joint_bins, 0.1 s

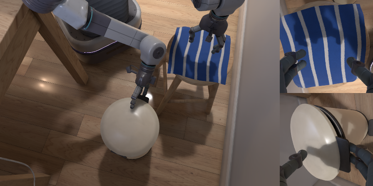R joints 77 -1 -119 51 40 -75 -38, 690 -103 398, 38 -52 -76, -40 65 -64, 76, tips 0 -47 145, 12 45 146, -12 47 146. L joints 42 4 -17 88 11 -103 52, 659 220 529, 3 -4 -100, -83 -56 0, 79, tips 0 49 145, 12 -47 146, -12 -47 146. Torso joints 79. Camera 924 -228 1217, -29 17 -94, 51 86 0

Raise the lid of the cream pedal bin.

137 139 134 146 135 126 120 151 128 128 128 128 128 128 128 128 128 128 128 128 128 128 128 128 161 128 128 128 128 128 128 128 128 128 128
